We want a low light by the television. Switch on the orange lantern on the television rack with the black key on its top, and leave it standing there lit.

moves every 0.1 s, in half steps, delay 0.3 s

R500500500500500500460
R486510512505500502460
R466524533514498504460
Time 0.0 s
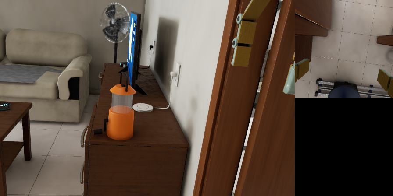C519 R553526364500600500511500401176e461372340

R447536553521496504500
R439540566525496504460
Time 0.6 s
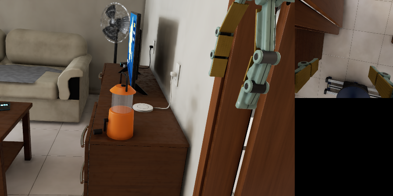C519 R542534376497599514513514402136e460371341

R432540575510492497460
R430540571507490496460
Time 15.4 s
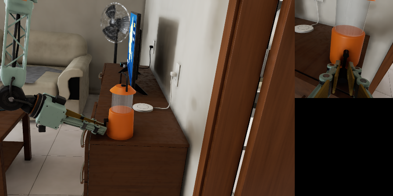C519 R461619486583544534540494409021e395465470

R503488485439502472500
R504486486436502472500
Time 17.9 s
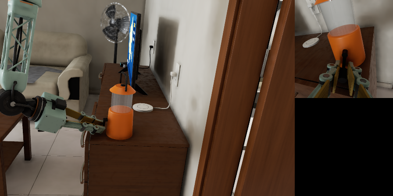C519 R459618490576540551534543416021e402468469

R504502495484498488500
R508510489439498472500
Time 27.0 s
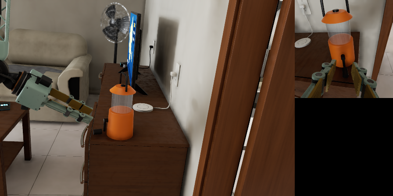C519 R448601482581550530519525405045e381441466

R509436504521524518500
R512436505522522520500
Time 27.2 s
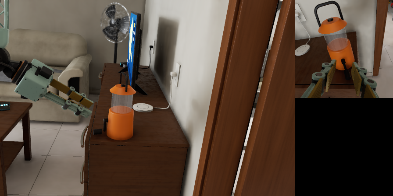C519 R448594482580553527509534406045e381431462

R514436504524522519500
R515438506523522517500
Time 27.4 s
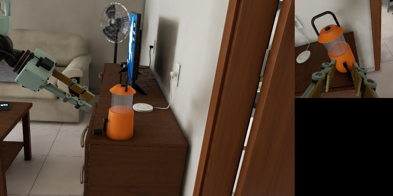C519 R449587482579556525498542409045e381421458

R518440508521522518500
R521440509521522518500
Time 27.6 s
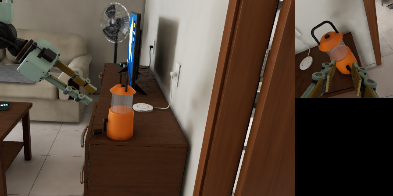C519 R450580482577560523488549414045e383412452

R524440510522522520500
R527442512524522519500
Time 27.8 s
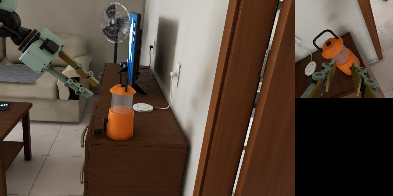C519 R451573483575562523477556420045e384404447

R532444512523522517500
R537450516523522517500
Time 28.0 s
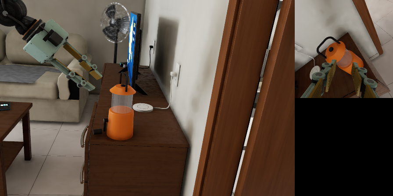C519 R453567484572566522467560427045e386396441

R542456518524520519500
R547464519524520519500
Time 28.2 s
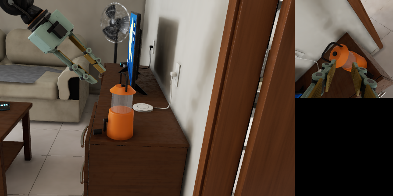C519 R456560485570569521457564436045e389389435

R550470520523520517500
R548482521519518514500
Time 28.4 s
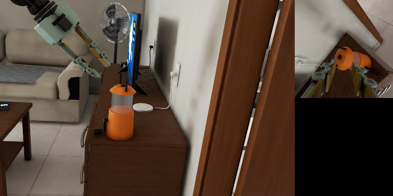C519 R460555487567571522448566446045e391384429

R541492516516514512500
R521496509510506506500
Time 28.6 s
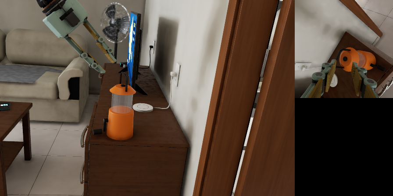C519 R465551489564574523439566456045e395381424

hold
hold
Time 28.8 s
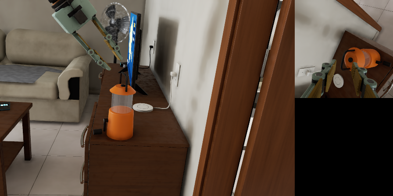C519 R470549491561576523432565466045e399379422

hold
hold
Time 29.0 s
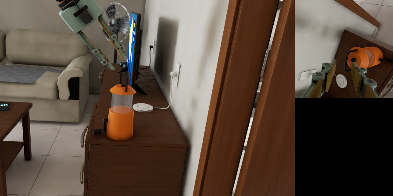C519 R473549492559577524429564470045e401379421

hold
R500502500
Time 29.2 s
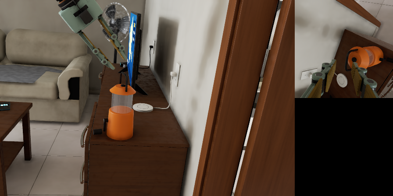C519 R473548492560576525430565470045e401379420

hold
R500502500
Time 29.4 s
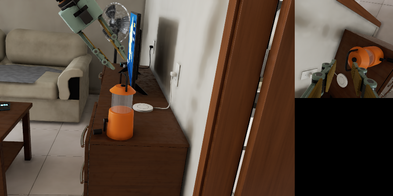C519 R473548492560576525430565470045e401379421

hold
hold
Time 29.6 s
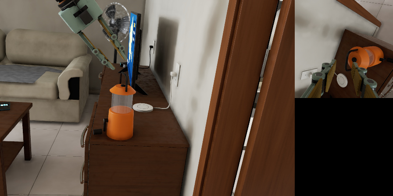C519 R473548492560576525430565470045e401379421

R511514503
R523530508
R529542511
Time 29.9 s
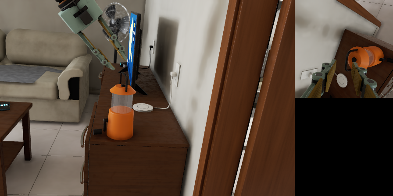C519 R473549492560576525430565470045e401379421

R529542511501498502500
R531538510
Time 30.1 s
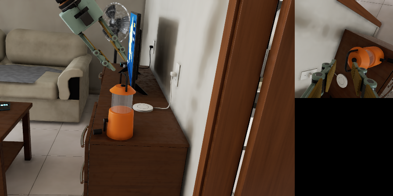C519 R474550493560576525430565470045e402380421

R528534509
R521528509
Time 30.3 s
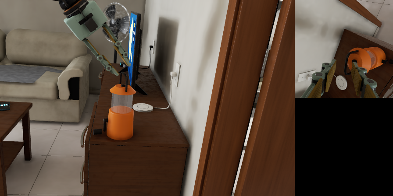C519 R477555494560576525430564470045e405384424

R515522506
R511520503
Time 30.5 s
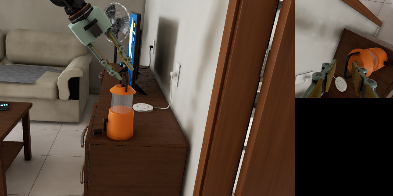C519 R481559495559577525429564470045e408388426

R504518503
R501516502
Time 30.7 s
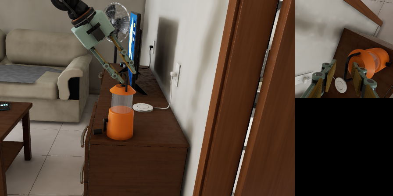C519 R483562496559577525429564470045e411390428

R501514502
hold
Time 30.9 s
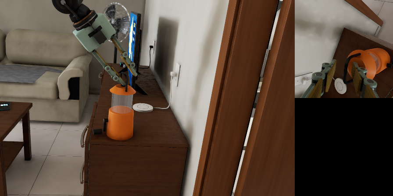C519 R484564496559577525429564470045e412392429

hold
hold
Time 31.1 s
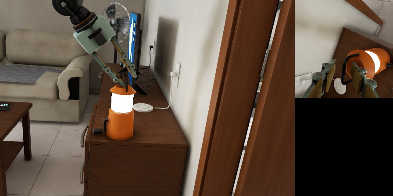C519 R484565496559577525429564470045e412393430

hold
R494486497
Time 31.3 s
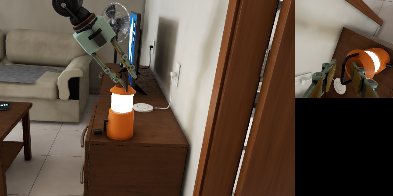C519 R484566496559577525429564470044e412394430

R484466493
R469446485
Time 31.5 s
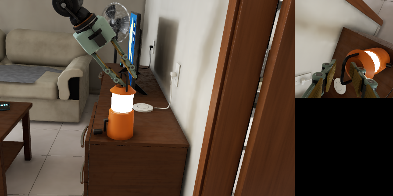C519 R484566496559577526429564470044e413394430

R460436481500500500540
R449426478497500499540
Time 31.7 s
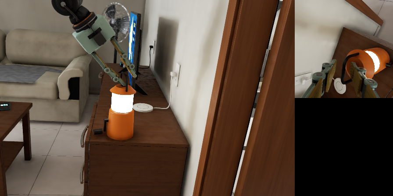C519 R483564496559577526430564470045e412393429

R443422477497500499540
R446426477498502501540
